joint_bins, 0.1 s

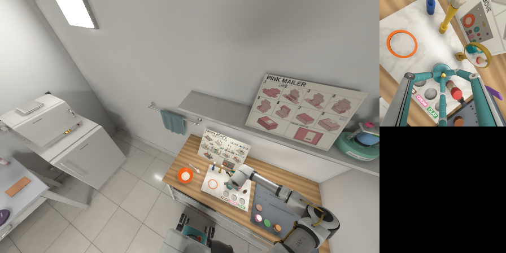R joints 86 47 -108 108 -114 68 -45, 495 -165 77, 24 -3 -97, 39 -91 13, 9, tips 0 -10 199, 11 6 199, -9 5 199. Torso joints 441. Base. Camera 55 20 1165, 62 25 -74, 36 -93 -1

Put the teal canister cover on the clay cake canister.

128 128 128 128 128 128 128 0 128 128 128 128 128 128 128 128 128 128 128 128 128
